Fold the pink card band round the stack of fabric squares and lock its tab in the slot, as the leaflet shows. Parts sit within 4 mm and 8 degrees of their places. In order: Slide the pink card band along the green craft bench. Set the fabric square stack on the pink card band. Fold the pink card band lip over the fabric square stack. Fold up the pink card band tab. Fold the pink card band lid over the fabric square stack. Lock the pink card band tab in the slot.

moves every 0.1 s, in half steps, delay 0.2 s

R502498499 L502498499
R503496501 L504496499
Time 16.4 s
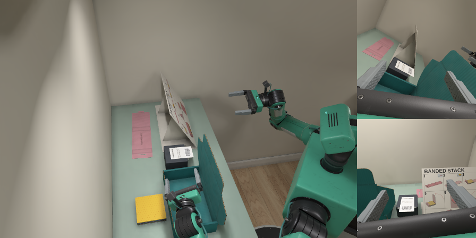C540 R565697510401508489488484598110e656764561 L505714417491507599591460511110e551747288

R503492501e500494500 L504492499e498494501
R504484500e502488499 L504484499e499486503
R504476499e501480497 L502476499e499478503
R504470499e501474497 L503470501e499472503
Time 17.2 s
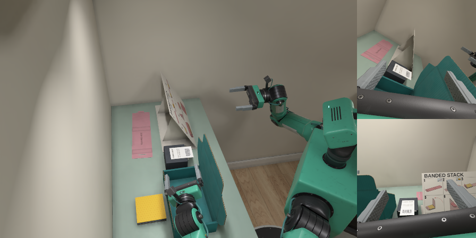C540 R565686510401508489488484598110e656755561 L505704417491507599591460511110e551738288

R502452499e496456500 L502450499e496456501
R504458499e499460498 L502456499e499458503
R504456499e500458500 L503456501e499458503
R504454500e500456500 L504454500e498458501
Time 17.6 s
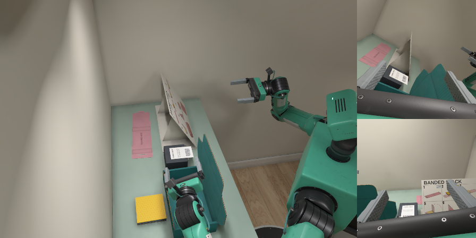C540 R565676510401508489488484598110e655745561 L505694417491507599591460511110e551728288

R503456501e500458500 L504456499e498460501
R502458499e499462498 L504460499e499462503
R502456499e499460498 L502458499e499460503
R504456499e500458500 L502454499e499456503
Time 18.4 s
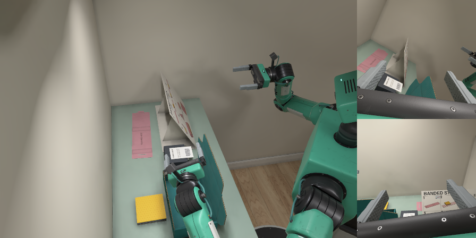C540 R565659510401508489488484598110e655727561 L506676417491507599591460511110e551710288

R504456499e502458499 L502456499e499458503
R504452500e500456500 L504452499e498454501
R504454500e500458500 L504454499e498456501
R502458499e499460498 L504458499e499460503
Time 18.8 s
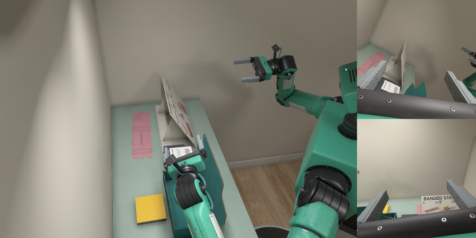C540 R565650510401508489488484598110e655717561 L505667417491507599591460511110e551701288

R502456499e499460498 L504456499e497460503
R503456501e502458499 L504454500e499458503
R504454500e500458500 L504454500e496456501
R504456500e500460500 L504456499e498458501
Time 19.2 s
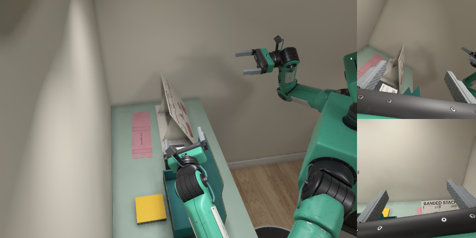C540 R565639510401508489488484598110e655708561 L505657418491507599591460511110e551692288

R504456499e497460499 L502456499e496460501
R504458499e499460498 L502458499e497460503
R502458499e500460500 L504458499e499460503
R503456501e500460500 L504456499e499460503
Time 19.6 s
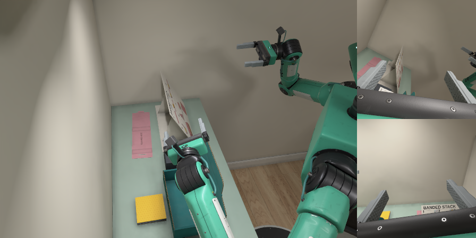C540 R565630510401508489488484598110e655699561 L505648417491507599591460511110e551682288

R504456500e500460500 L504456500e497460503
R504458500e499462498 L504458500e499460503
R504456500e499460498 L504456499e498458501
R504456499e500458500 L504454499e498458501
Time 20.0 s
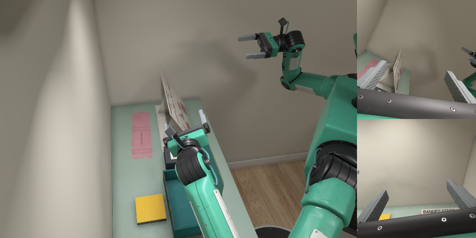C540 R565621510401508489488484598110e655690561 L505639418491507599591460511110e551674288

R504458499e500460500 L504458499e497460503
R503460501e501462497 L504460499e499462503
R503456501e499460498 L504456499e499460503
R504456500e500458500 L504454500e497458503
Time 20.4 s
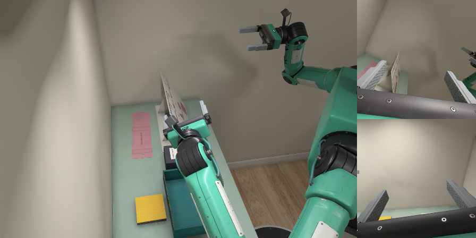C540 R565614510401508489488484598110e655681561 L505631417491507599591460511110e551665288

R504458500e502462499 L504458500e497460503
R504466500e505468496 L504466499e501466502
R504472499e507474495 L504474499e501472502
R504480499e504482499 L504480499e499480503
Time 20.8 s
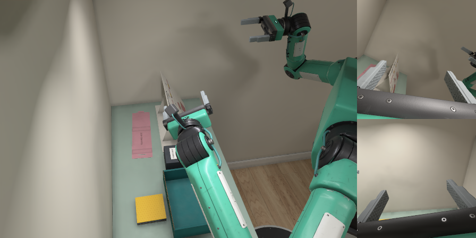C540 R565605510401508489488484598110e655673561 L505623417491507599591460511110e551656288

R503486501e500490500 L504486499e497488503
hold
R503496501
hold
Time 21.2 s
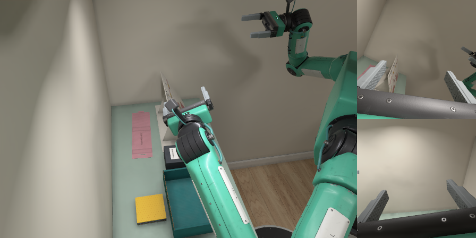C540 R565603510401508489488484598110e656670561 L505621417491507599591460511110e551653288

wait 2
L504496500 B501498503
B505493511
B510486522
B515478533
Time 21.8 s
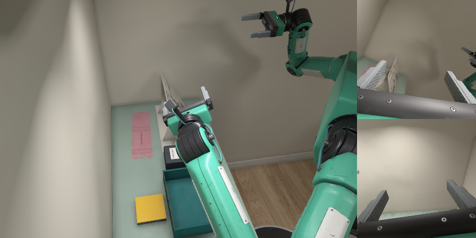C540 R564603509401508488487484598110e654670562 L505620417491507599591460511110e553653288

B519472544
B523466553
B527462560
B531458567
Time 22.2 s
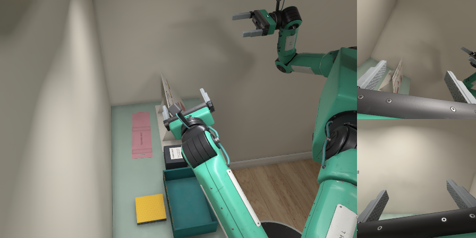C540 R553603511403508477476484596110e634670575 L504620413480507598589460521110e567653290

B534454574
B536451578
B536451579
B537450581
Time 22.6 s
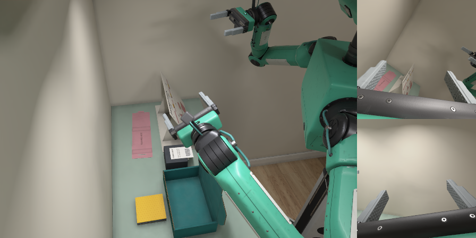C540 R528603510411508455455484588110e596670589 L504620403458507590582460541110e591653297

B537451580
B536452577
B533455572
B530458567
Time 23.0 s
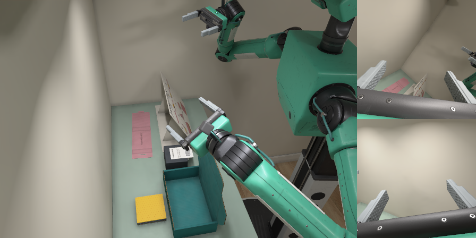C540 R507603505422508438437484576110e551670596 L505620395440507580571460557110e615653311

L507498498 B527462560
B523467552
B518474541
B513481531
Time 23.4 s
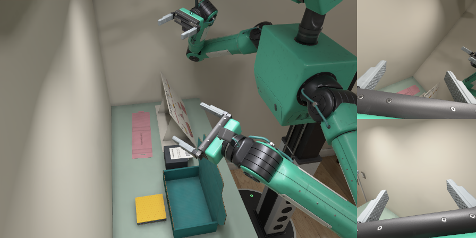C540 R488603495435508424424484563110e517670594 L508620387426507567559460570110e632653325

B509487520
B504494509
hold
hold
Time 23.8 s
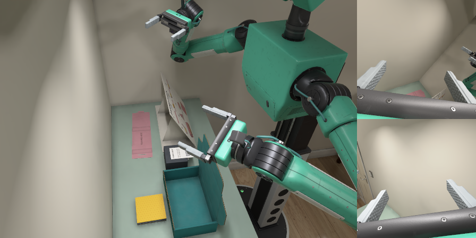C540 R481603490442508419419484557110e504670592 L509620384421507560553460575110e637653331

hold
hold
hold
hold
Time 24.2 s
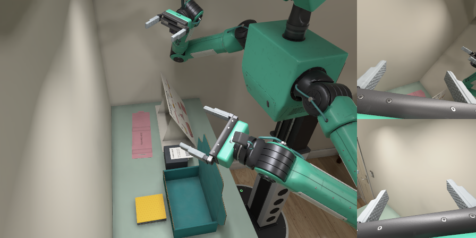C540 R482603490442508419419484557110e505670592 L510620384421507560553460575110e637653331

hold
hold
R494500499504500497460 L501502503499500497460
R479504494506500492460 L494506504500500496460
